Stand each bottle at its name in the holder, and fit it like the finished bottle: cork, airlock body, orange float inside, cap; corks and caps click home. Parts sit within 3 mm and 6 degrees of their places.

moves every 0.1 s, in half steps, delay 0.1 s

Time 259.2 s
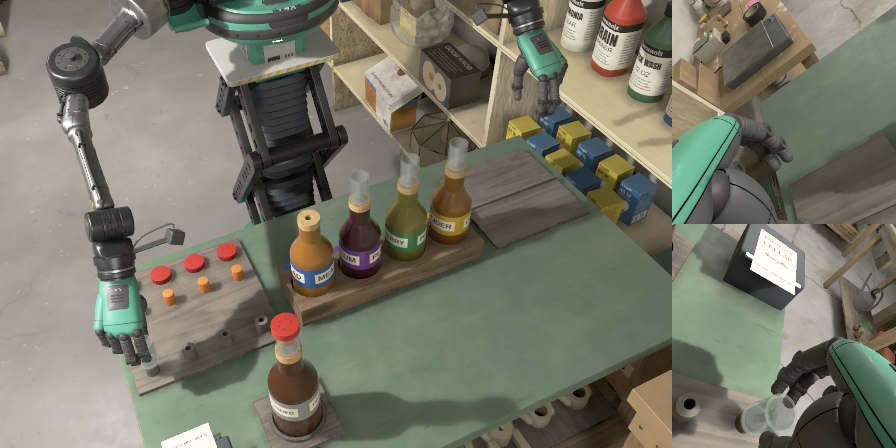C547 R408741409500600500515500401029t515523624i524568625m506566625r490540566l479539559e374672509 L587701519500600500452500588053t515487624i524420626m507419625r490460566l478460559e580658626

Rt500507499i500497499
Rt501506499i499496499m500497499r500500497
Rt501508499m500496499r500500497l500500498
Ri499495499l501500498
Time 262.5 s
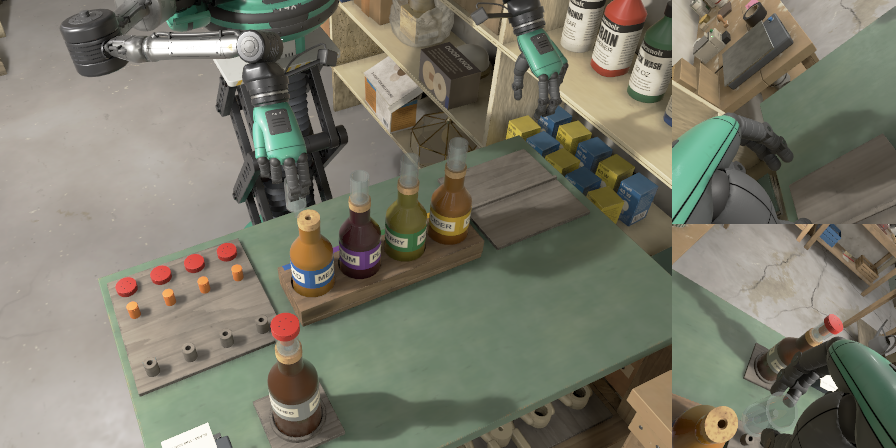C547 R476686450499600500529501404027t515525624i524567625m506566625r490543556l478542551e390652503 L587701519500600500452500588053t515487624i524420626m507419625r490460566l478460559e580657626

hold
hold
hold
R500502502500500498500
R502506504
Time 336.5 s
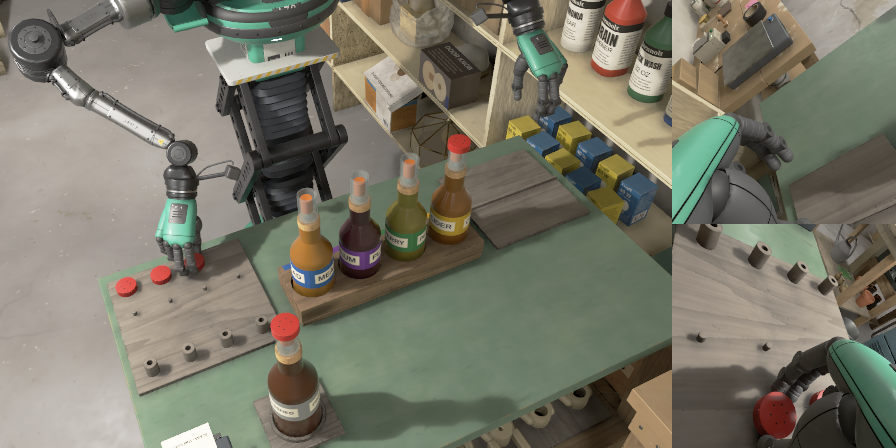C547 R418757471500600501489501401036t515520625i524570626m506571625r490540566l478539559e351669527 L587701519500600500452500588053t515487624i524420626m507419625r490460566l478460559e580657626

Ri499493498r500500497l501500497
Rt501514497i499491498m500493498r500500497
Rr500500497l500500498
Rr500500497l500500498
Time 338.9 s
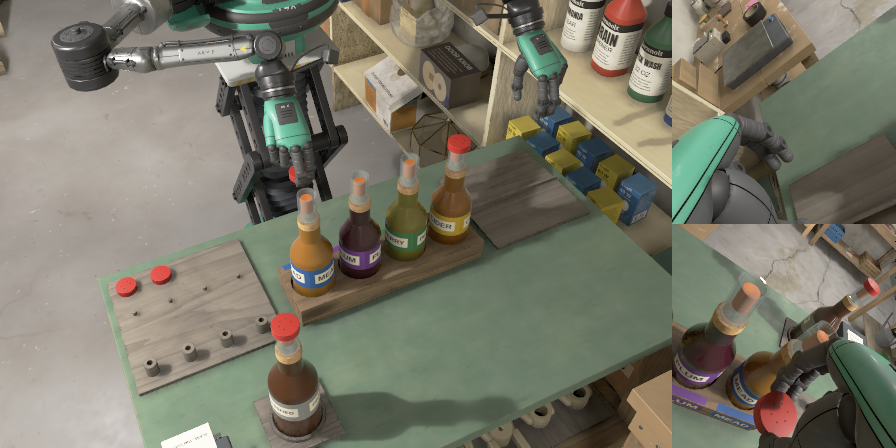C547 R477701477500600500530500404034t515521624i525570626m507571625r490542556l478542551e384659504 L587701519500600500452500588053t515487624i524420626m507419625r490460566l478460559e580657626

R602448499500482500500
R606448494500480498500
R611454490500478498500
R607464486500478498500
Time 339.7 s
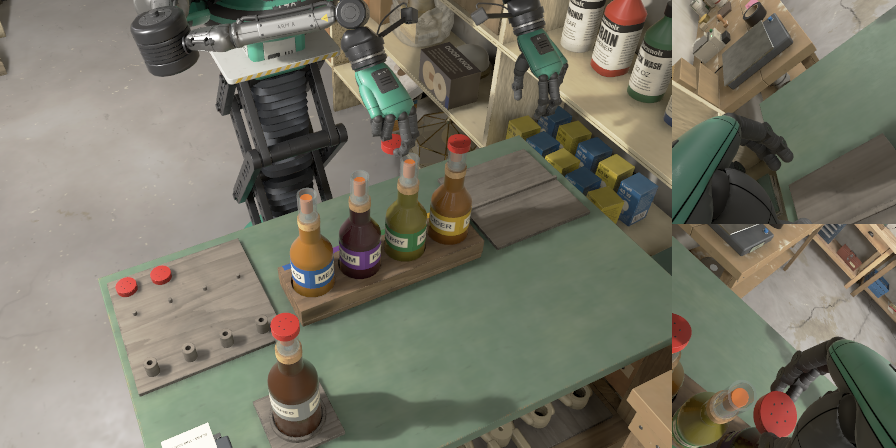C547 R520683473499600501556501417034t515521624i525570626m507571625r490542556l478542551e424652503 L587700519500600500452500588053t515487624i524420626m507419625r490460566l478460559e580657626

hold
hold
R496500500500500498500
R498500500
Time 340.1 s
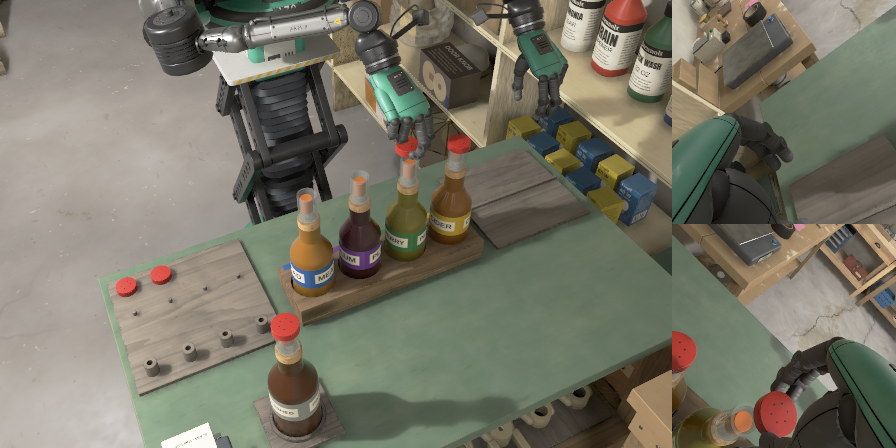C547 R523683471499600500558501419034t515521624i525570626m507571625r490542556l478542551e425652503 L587701519500600500452500588053t515487624i524420626m507419625r490460566l478460559e580657626

hold
R502504502
R502508504
R504514508
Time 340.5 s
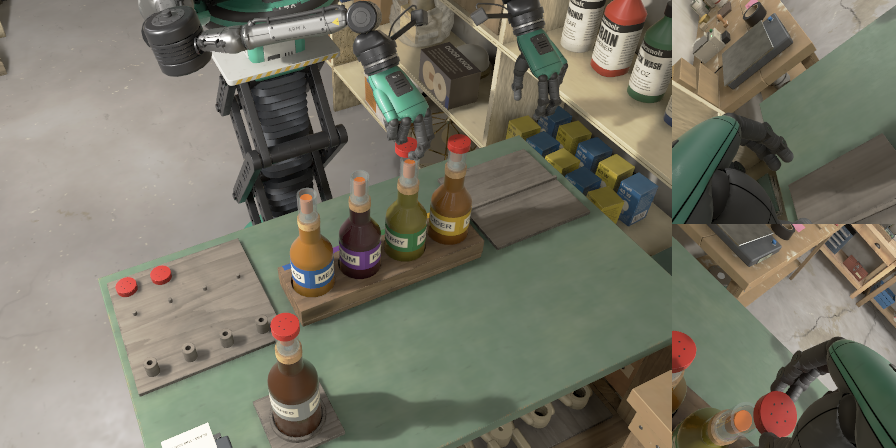C547 R523684472500600500558500419034t515521624i525570626m507571625r490542556l478542551e425652503 L587701519500600500452500588053t515487624i524420626m507419625r490460566l478460559e580657626

R505518512500500498500e496500500
R505524512e500504498
R505524510 Le500502500
R504528508
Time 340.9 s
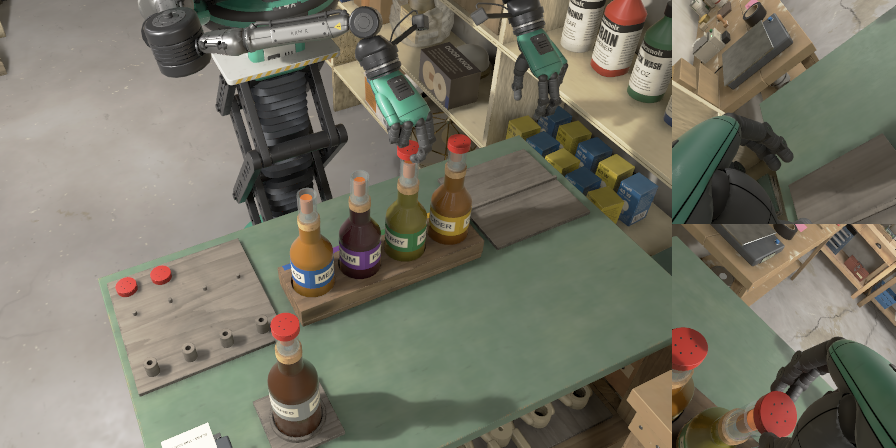C547 R524688474501600500558500419034t515521624i525570626m507571625r490542556l478542551e425654503 L587701519500600500452500588053t515487624i524420626m507419625r490460566l478460559e580658626

R504518504
R498524502
R498518500
R500510500
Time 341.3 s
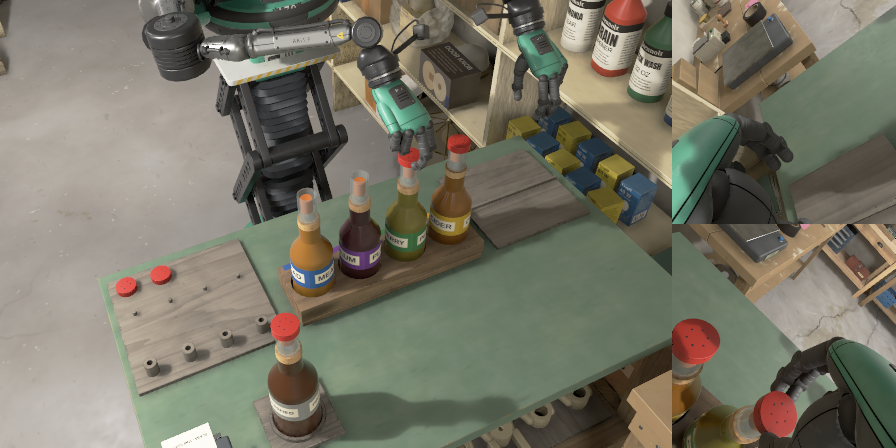C547 R524692474501600500558500419034t515521624i525570626m507571625r490542556l478542551e424655503 L587701519500600500452500588053t515487624i524420626m507419625r490460566l478460559e580657626

R500506500
hold
R500506500
hold
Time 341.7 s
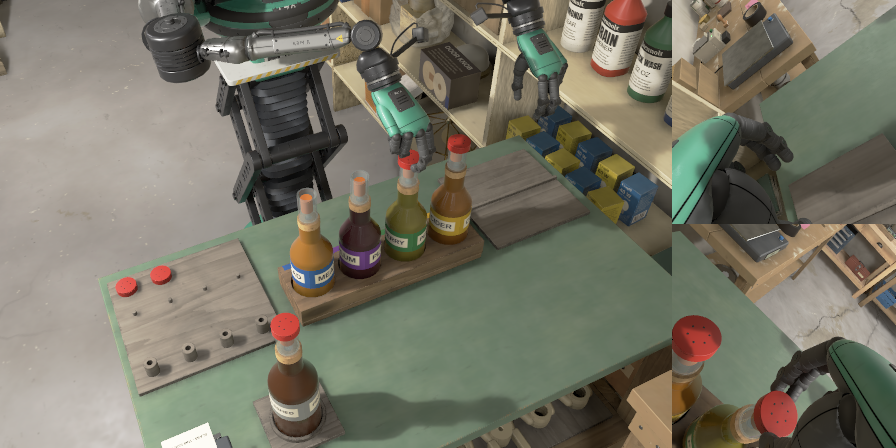C547 R524693474501600500558500419034t515521624i525570626m507571625r490542556l478542551e424655503 L587701519500600500452500588053t515487624i524420626m507419625r490460566l478460559e580657626

hold
Rt501507499i499496499m500497499
Rt500501500i500500501m500500501
Rt500499500i500501500m500501500
Rt500499500i500502500m500502500
Rt500498500i500502500m500502500
Rt500497500i500503500m500503500
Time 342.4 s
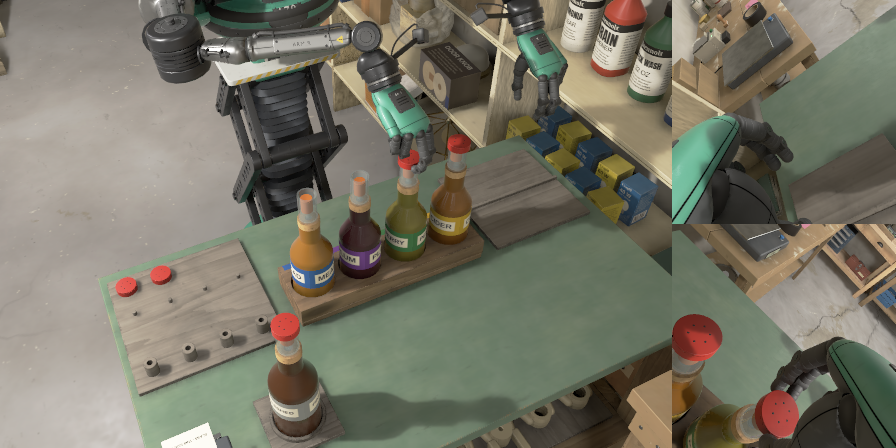C547 R524694474501600500558500419037t515520624i525571626m507572625r490542556l478542551e424655503 L587701519500600500452500588053t515487624i524420626m507419625r490460566l478460559e580657626

Rt500494500i500508500m500506500r500499502l500499501
Rt500496500i499506499r500498506l501498505
Rt500498500l500499504
Rr500499503l500499503
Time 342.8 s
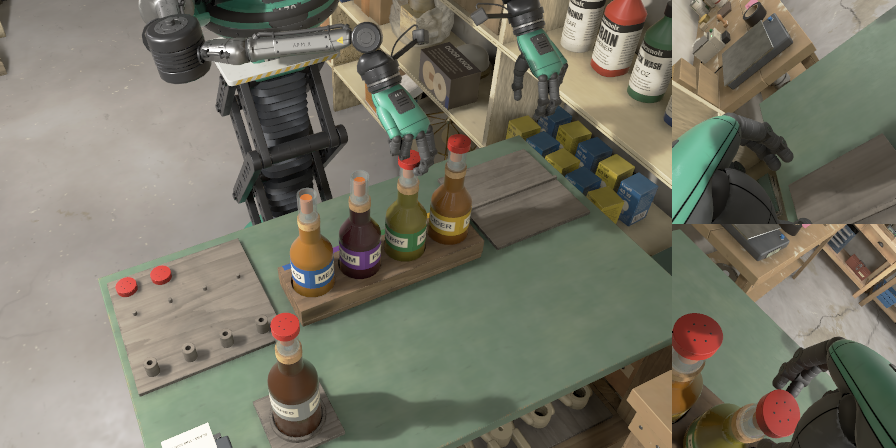C547 R524694474501600500558500419048t515515624i524578626m507578625r490541560l478540554e424655503 L587701519500600500452500588053t515487624i524420626m507419625r490460566l478460559e580657626

Rr500500502l500500502
Rr500500502
Rl501500502
Rr500500502
Rr500500502l500500502
R498498500r500500502l500500502
R498490500
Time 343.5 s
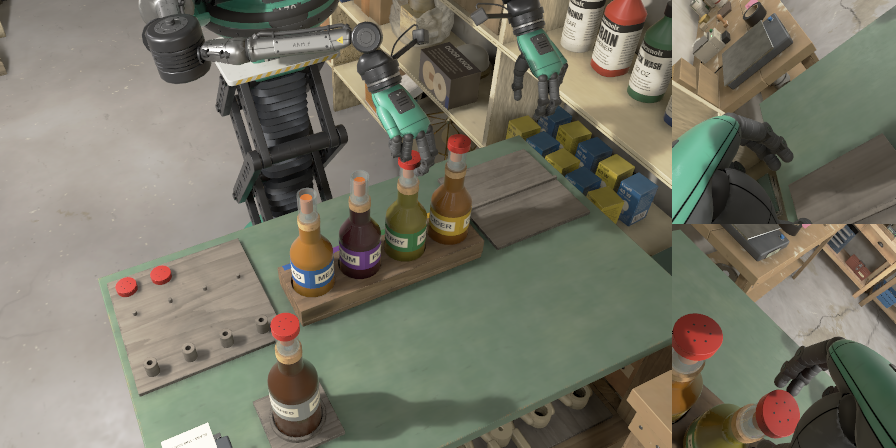C547 R524694474501600500558500419049t515515624i524579625m507579625r490540565l478540559e424655503 L587701519500600500452500588053t515487624i524420626m507419625r490460566l478460559e580657626

R494480502500502500500
R476468503500506500500
R452460503500510500500
R420464500500516500500
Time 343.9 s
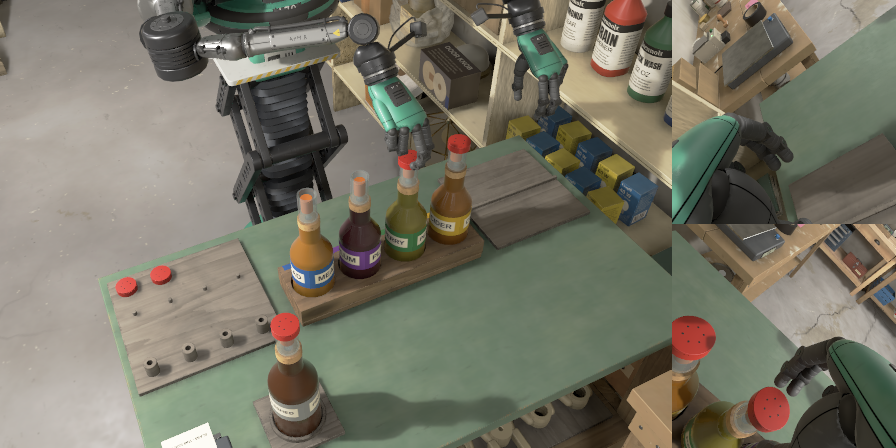C547 R520689475501600500555500417049t515515624i524579625m507579625r490540566l478540559e421653502 L587701519499600500452500588053t515487624i524420626m507419625r490460566l478460559e580657626

R398476501500520500500
R382496498502520500500
R378512498502520500500e392506498
R378526494502520502500e392508506
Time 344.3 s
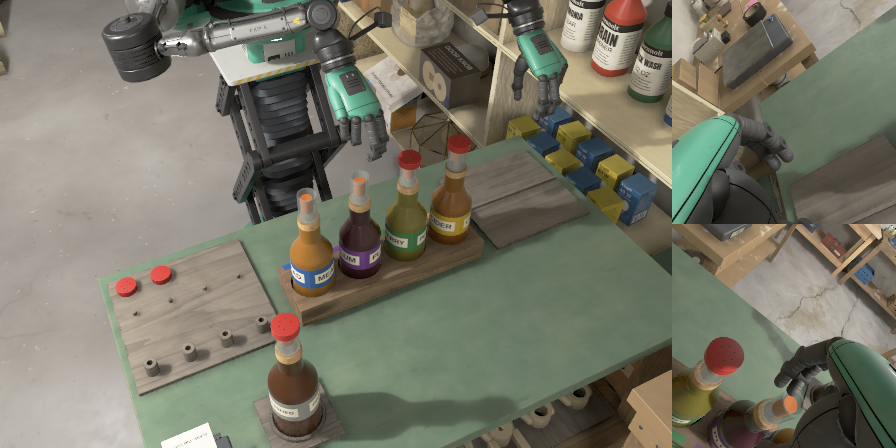C547 R498687475502600500544499410049t515515624i524579625m507579625r490540566l478540559e402654501 L587701519500600500452500588053t515487624i524420626m507419625r490460566l478460559e580657626

R380532494500520502500
R382540492502518502500
R382550492502516502500
R386552490502516502500
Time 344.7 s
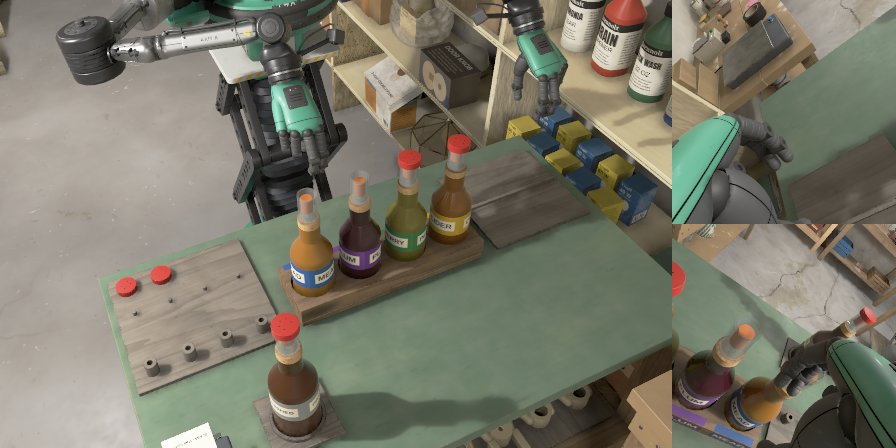C547 R475694474501600500532500405049t515515624i524579625m507579625r490540566l478540559e381657505 L587701519500600500452500588053t515487624i524420626m507419625r490460566l478460559e579656627

R388554488500516502500
R392558488500516502500
R394560488500516502500
R394564488502516502500
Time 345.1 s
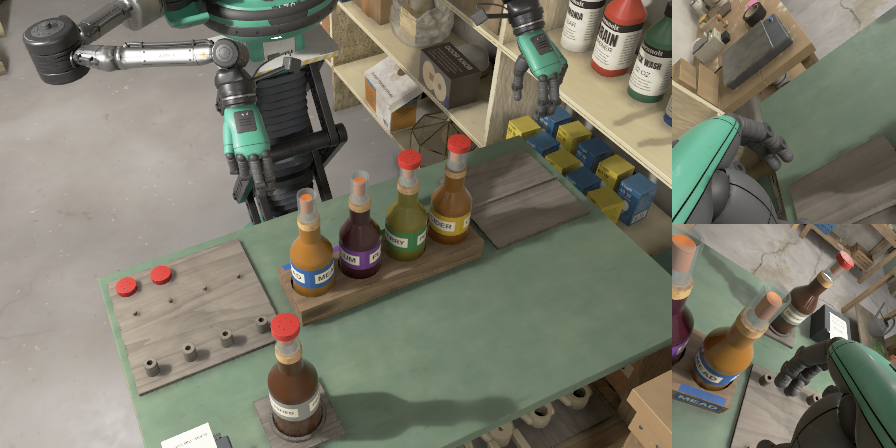C547 R453706472501600500521500402049t515515624i524579625m507579625r490540566l478540559e363661515 L587701519500600500452500588053t515487624i524420626m507419625r490460566l478460559e579656627

R396566489502516502500
R399570487500516502500
R401572487500516500500
R401574487500516500500
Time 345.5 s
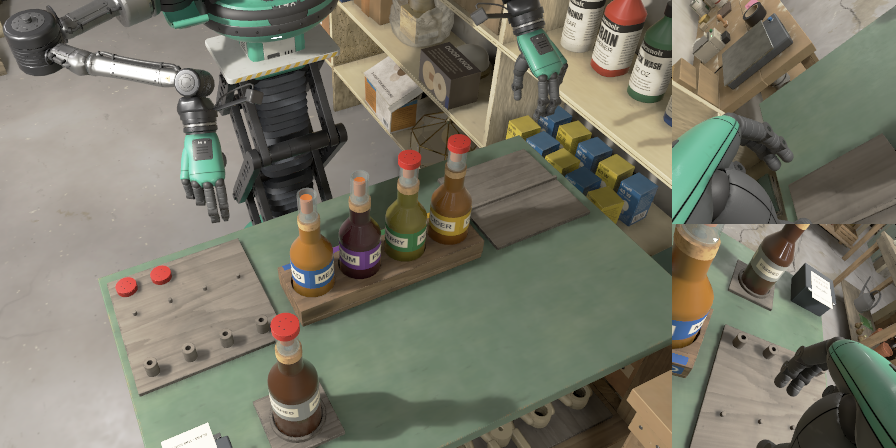C547 R433720469500600500510500401049t515515624i524579625m507579625r490540566l478540559e350663526 L587701519500600500452500588053t515487624i524420626m507419625r490460566l478460559e579656627

R403574487500516500500
R405578487500518502500
R409580487500518502500
R417578486500518502500
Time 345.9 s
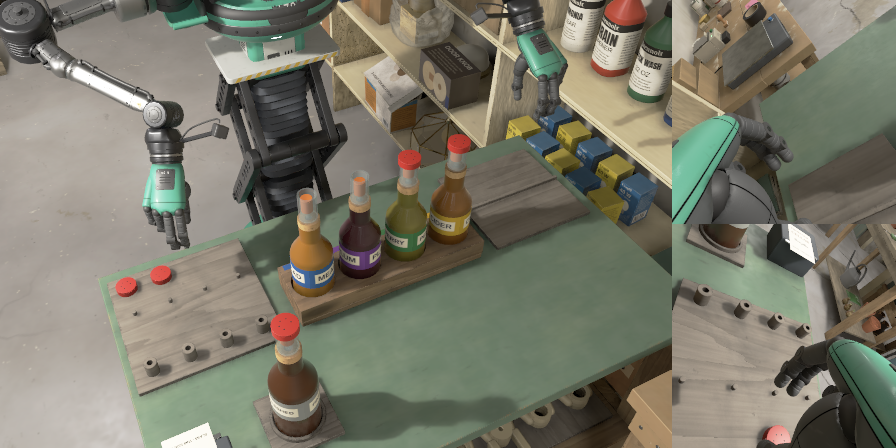C547 R414735467500600501498501400049t515515624i524579625m507579625r490540566l478540559e344662535 L587701519500600500452500588053t515487624i524420626m507419625r490460566l478460559e579656627

R427572488498516500500
R446554491498512500500
R464536496500508500500
R484516497
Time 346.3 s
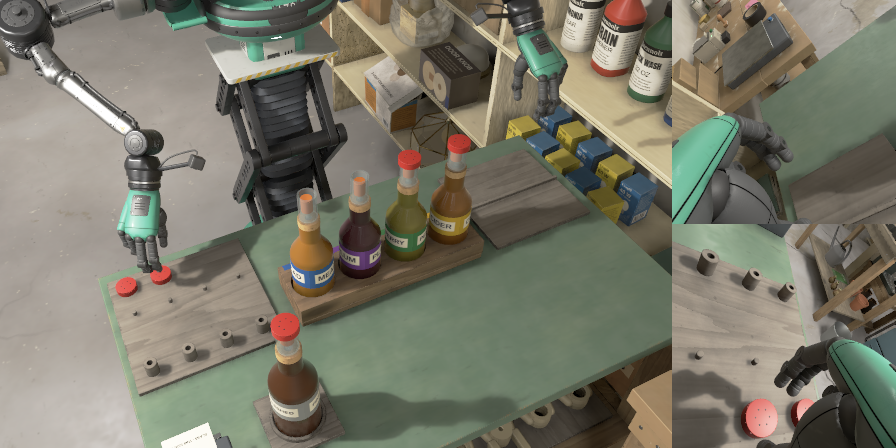C547 R402747465500600500490500401049t515515624i524579625m507579625r490540566l478540559e343662537 L587701519500600500452500588053t515487624i524420626m507419625r490460566l478460559e579656627

hold
hold
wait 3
R502498498
hold
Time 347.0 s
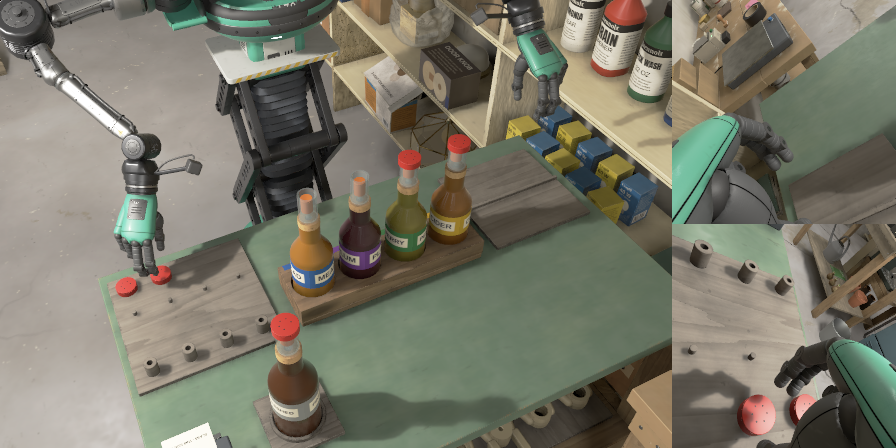C547 R401748465500600500489500401049t515515624i524579625m507579625r490540566l478540559e343662537 L587701519500600500452500588053t515487624i524420626m507419625r490460566l478460559e579656626

R500498500
hold
hold
hold
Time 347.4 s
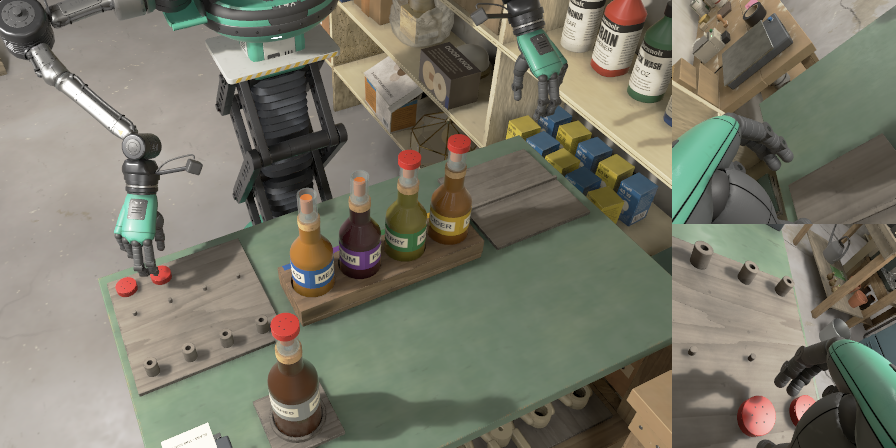C547 R401747465500600500489500401049t515515624i524579625m507579625r490540566l478540559e343662537 L587701519500600500452500588053t515487624i524420626m507419625r490460566l478460559e579656626

R500510498e500514500 Le500514498
R500522496
R500538496
R500536496t500502500i500498500m500498500
R498536500t500505500
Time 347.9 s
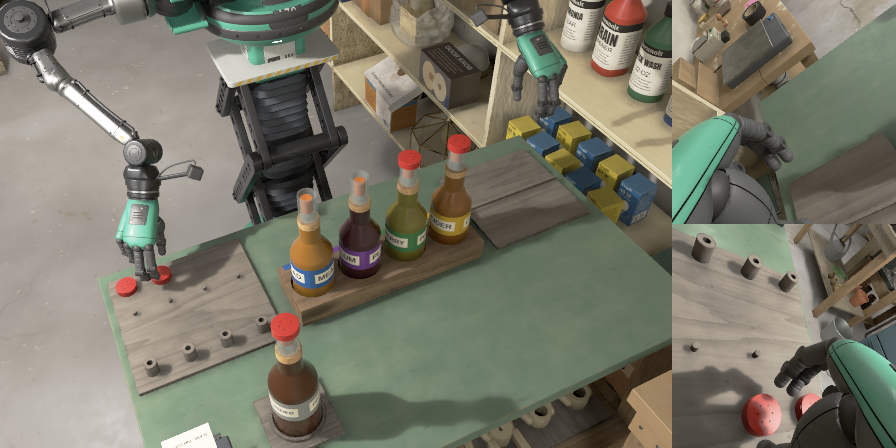C547 R402752464500600500489500401049t515515624i524579625m507579625r490540566l478540559e344666535 L587701519500600500452500588053t515487624i524420626m507419625r490460566l478460559e580658626

R500526500t500502500
R500514500t500504500i500498500m500498500
Rt500499500i500499500m499500500
hold
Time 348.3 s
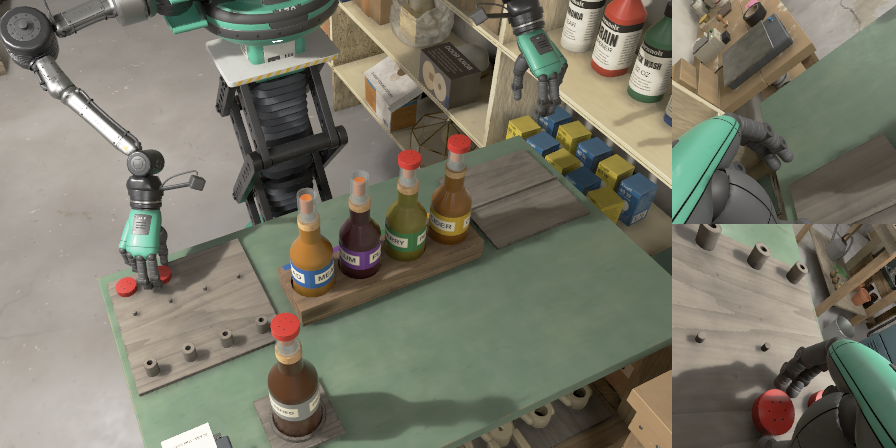C547 R401757464500600500489500401043t515518624i524576625m507576625r490540566l478540559e345667534 L587701519500600500452500588053t515487624i524420626m507419625r490460566l478460559e580658626

Rt500502500i500498500m500497500
Rt500505500i500495500m500495500
hold
Rt500504500i500496500m500495500
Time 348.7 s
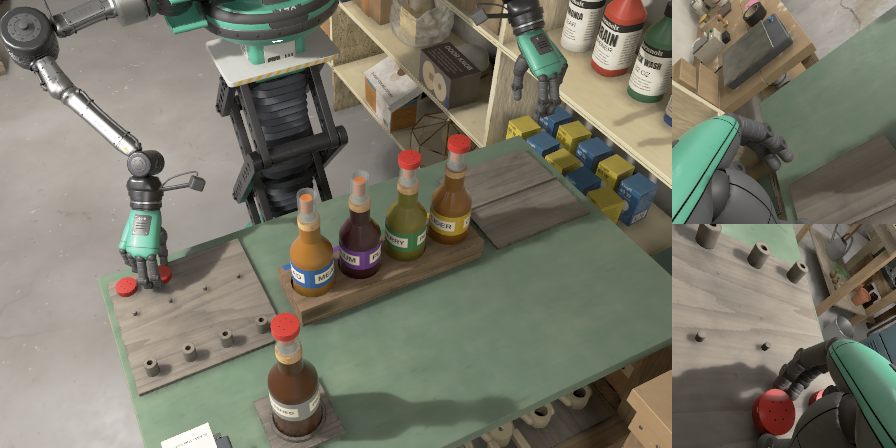C547 R401757464500600500489500401037t515521625i524573625m506572625r490540566l478540559e345667534 L587701519500600500452500588053t515487624i524420626m507419625r490460566l478460559e580658626

Rt500499500i500501500m500495500
Rt500502500i500499500m500499500
Rt500508499i500497500m500499499r500500499l501500499
Rt501512498i500495500m500498499r500500497l501500497
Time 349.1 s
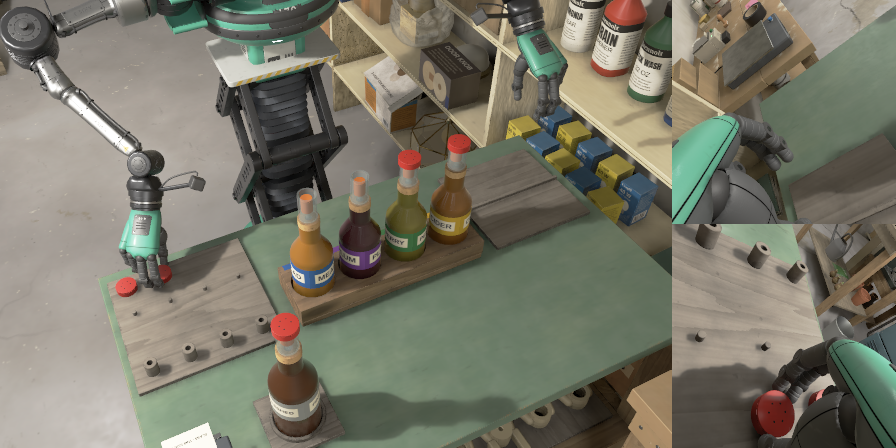C547 R401757464500600500489500401036t515521625i524572625m506571626r490540566l478540559e345667534 L587701519500600500452500588053t515487624i524420626m507419625r490460566l478460559e580658626

Rt500509498i500497499
Rt501508498i499496499m500496499r500500497
Ri499495499r500500497l500500498
Rl501500498
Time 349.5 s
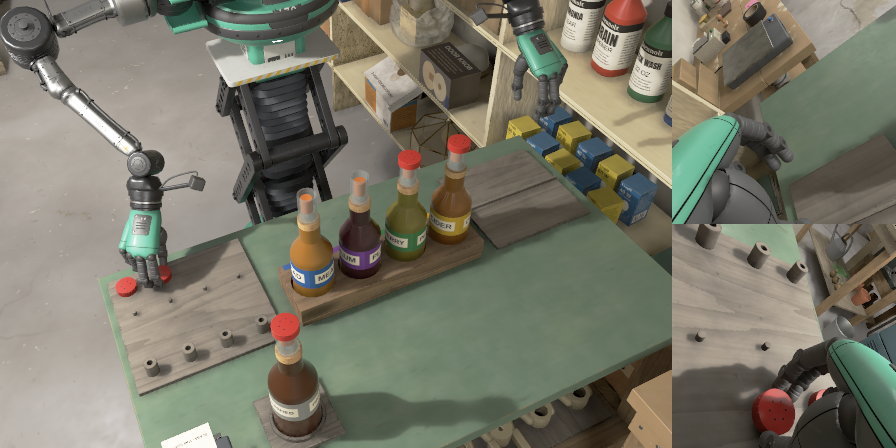C547 R401757464500600500489500401034t515522624i524573625m506571625r490540562l479540556e345667534 L587701519500600500452500588053t515487624i524420626m507419625r490460566l478460559e580658626

Rr500500497l501501498
Rt500508499r500501497l500501498
R502494500
R506484502r500501497l500500498
R516466503500496500500
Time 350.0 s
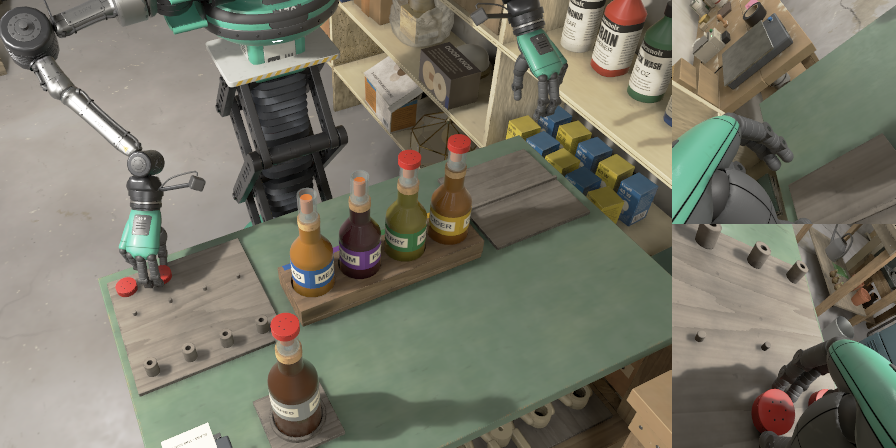C547 R402756464500600500489500401034t515522624i524572625m506571625r490541558l479541553e345666534 L587701519500600500452500588053t515487624i524420626m507419625r490460566l478460559e580658626

R532446504500494500500r500501498l500501498
R550428505500490500500
R564418507500488500500
R574416510500486500500
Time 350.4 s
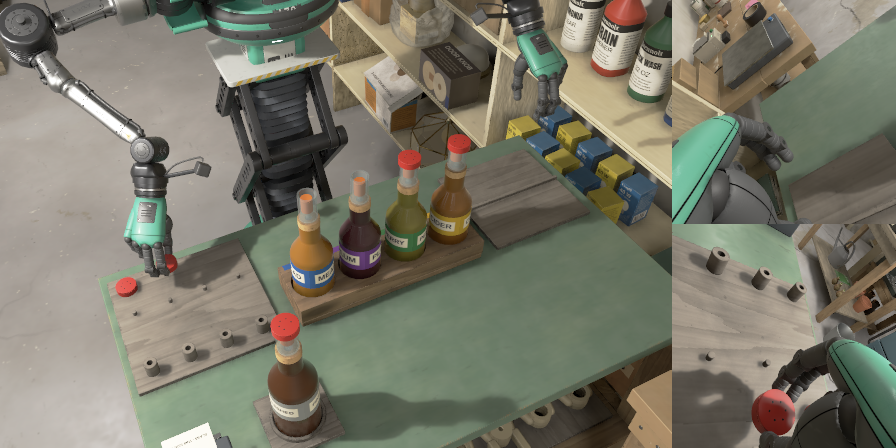C547 R409745465500600500494500400034t515522624i524572625m506571625r490542556l478542551e344665534 L587701519500600500452500588053t515487624i524420626m507419625r490460566l478460559e580658626

R578416510500486500500
R580416508500486500500
R582418508500486500500
R584422508502486500500
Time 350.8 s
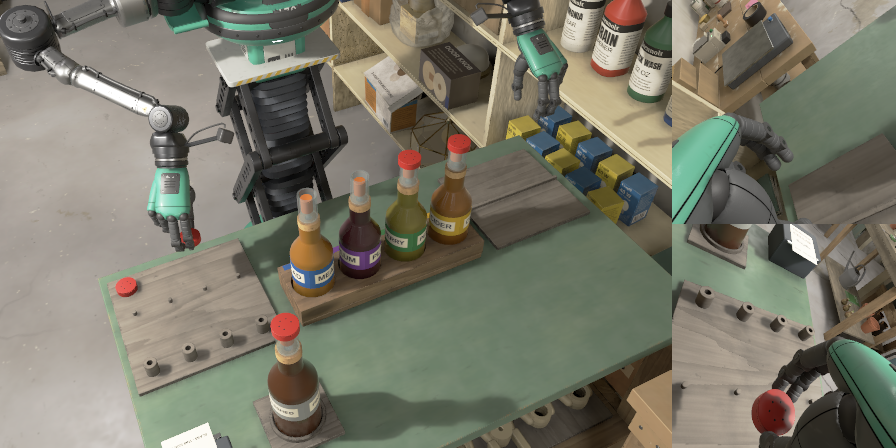C547 R424728466500600500504500400034t515522624i524572625m506571625r490542556l478542551e348665529 L587701519500600500452500588053t515487624i524420626m507419625r490460566l478460559e580658626

R586424507502488500500
R588424505500488500500e549496449
R588426505500486500500e557488447
R590428503500486500500
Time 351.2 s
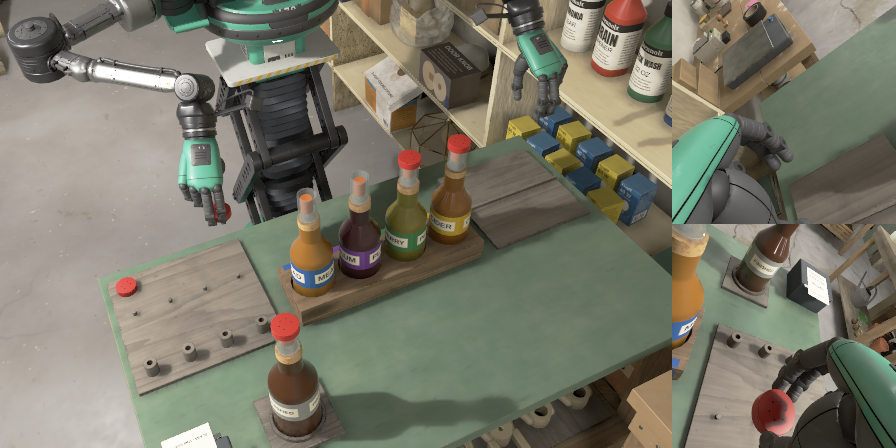C547 R441713467500600500513500401034t515522624i524572625m506571625r490542556l478542551e358665519 L587701519500600500452500588053t515487624i524420626m507419625r490460566l478460559e580658626

R592430503500486500500
R594432501500486498500
R594436501500486498500
R596440497500486498500
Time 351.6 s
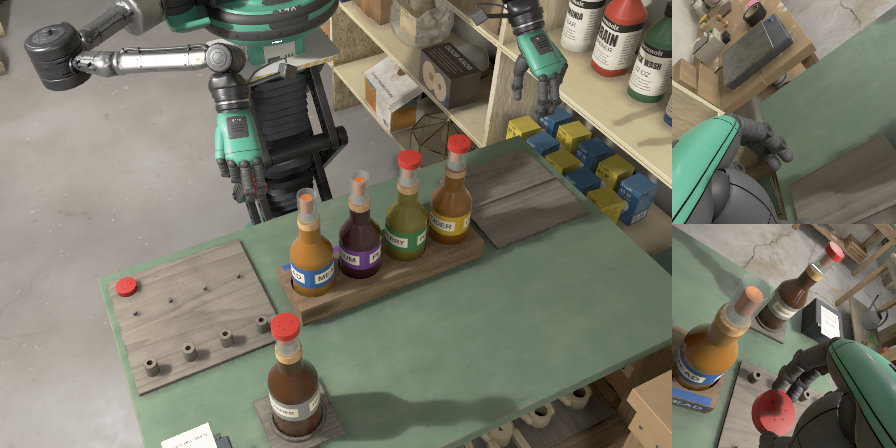C547 R459699468500600500522501403034t515522624i524572625m506571625r490542556l478542551e373663508 L587701519500600500452500588053t515487624i524420626m507419625r490460566l478460559e580658626

R598442495500486500500
R603448491500484500500
R603454487498482500500e595478477
R601464481498482498500e589476485
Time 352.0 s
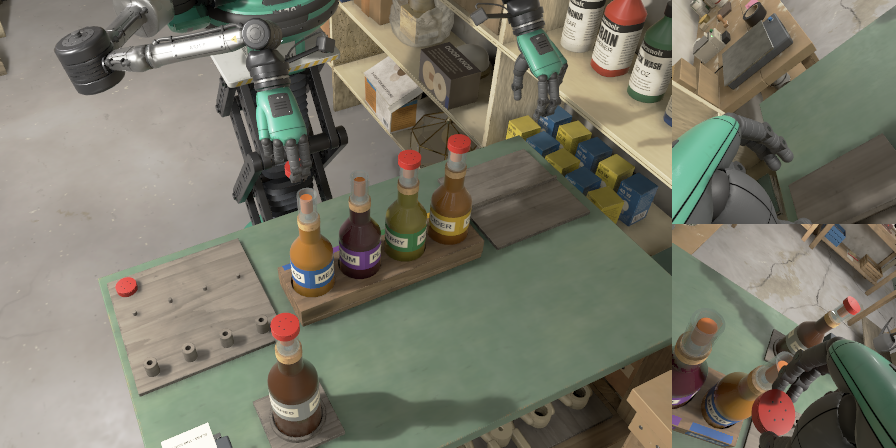C547 R479688466499600501533501405034t515522624i524572625m506571625r490542556l478542551e391659502 L587701519500600500452500588053t515487624i524420626m507419625r490460566l478460559e580658626

R595474477498482498500t500510498m500495498r499501499
R577486476500486498500t501511498i499494499
R555494481500490500500t501512497
R529498488498494500500t501513497i499492498m500494498
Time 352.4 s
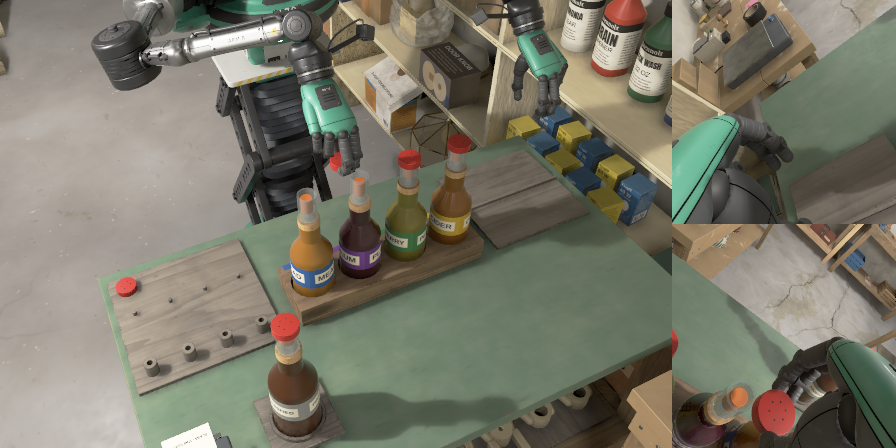C547 R497683462499600501543501410034t515522624i523572625m506571625r490543556l478542551e406656500 L587701519500600500452500588053t515487624i524420626m507419625r490460566l478460559e580658626

R510500495t500511498i500493499m500495499
Rt500509499i500494499m500496499
R498500500500500498500
Ri499495499
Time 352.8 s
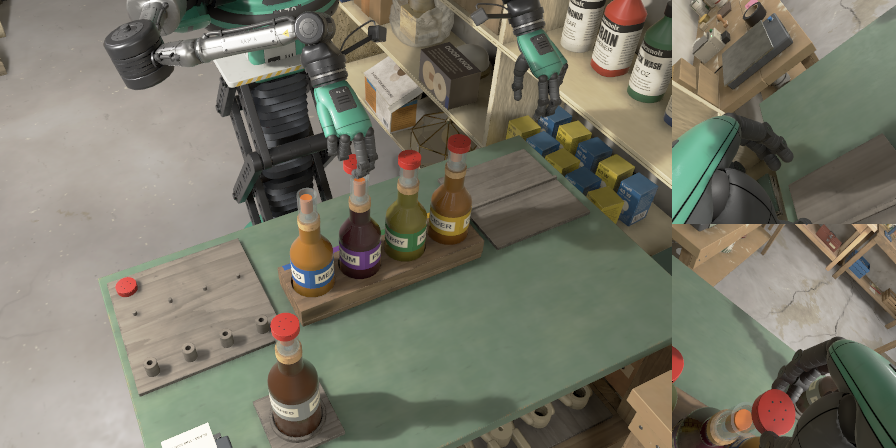C547 R499683461499600500545500411034t515522624i524572625m506571625r490543556l478542551e407656500 L587701519500600500452500588053t515487624i524420626m507419625r490460566l478460559e580658626

hold
R502502502
R502506504500500498500
R504514508500500496500
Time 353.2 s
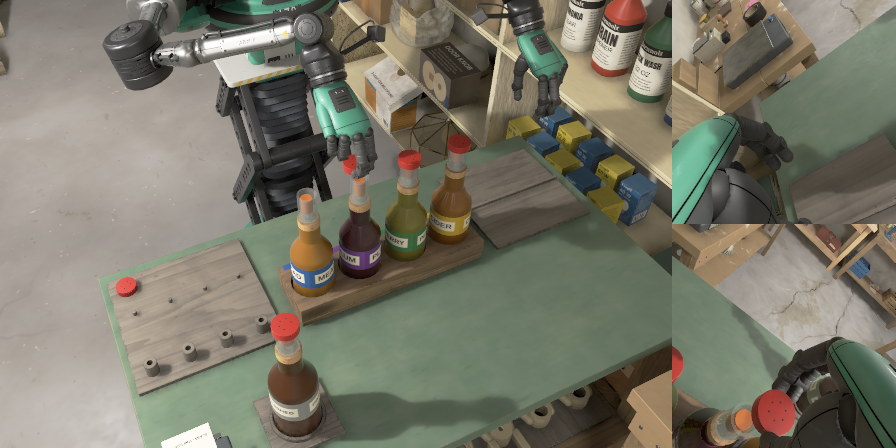C547 R500684461500600500545500411034t515522625i524572625m506571625r490543556l478542551e407657500 L587701519500600500452500588053t515487624i524420626m507419625r490460566l478460559e580658626

R503520510502500496500
R503524510502500496500
R504526508
R504526506500500496500
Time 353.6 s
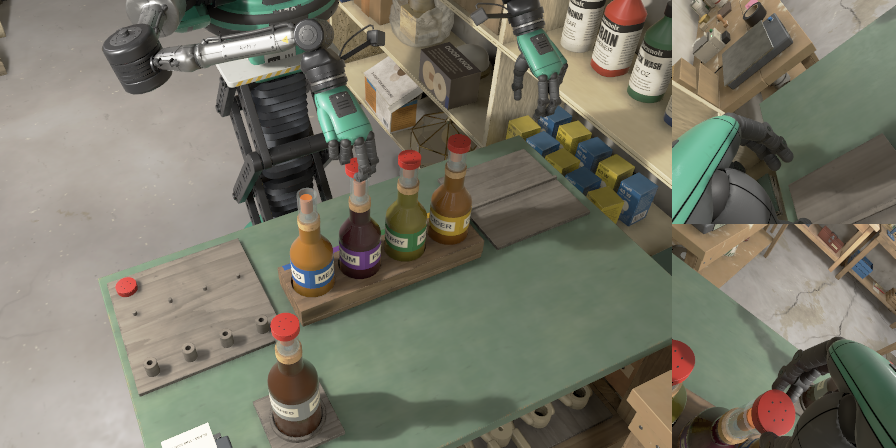C547 R501688463503600501545500411034t515522625i524572625m506571625r490543556l478542551e406660500 L587701519500600500452500588053t515487624i524420626m507419625r490460566l478460559e580658626

R502524504
R500518500
R500514500
R500510500
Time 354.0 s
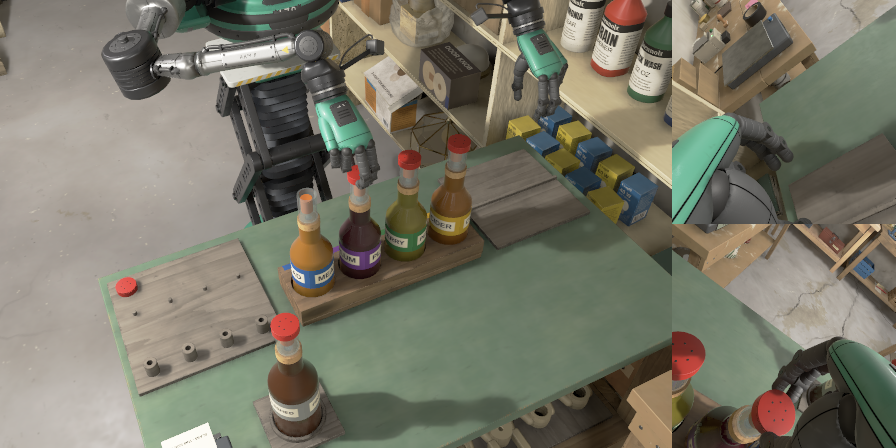C547 R501692463504600501545499411034t515522625i524572625m506571625r490543556l478542551e405662500 L587701519500600500452500588053t515487624i524420626m507419625r490460566l478460559e580658626

R500506500
R500506500t501510498
Rt502512498i499494499m500495499
Rt502513497i499493499
